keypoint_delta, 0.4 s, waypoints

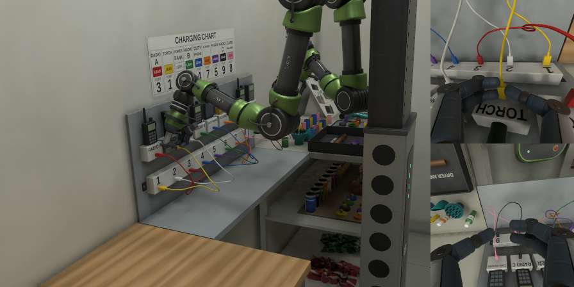R 337 365 1931, -20 97 11, -49 0 -87, 21, tips 0 -19 130, 12 19 130, -12 18 130. L -159 433 1489, -8 96 28, -63 17 -76, 6, tips 0 12 127, 12 -12 129, -12 -12 131. Base. Camera 646, -2 27 96, 100 6 0

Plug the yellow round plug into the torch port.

R500500500497500496502500504t500500500i500500500m500500500 L505498497481500491502495516t500508503i500492502m500493501 B500500500
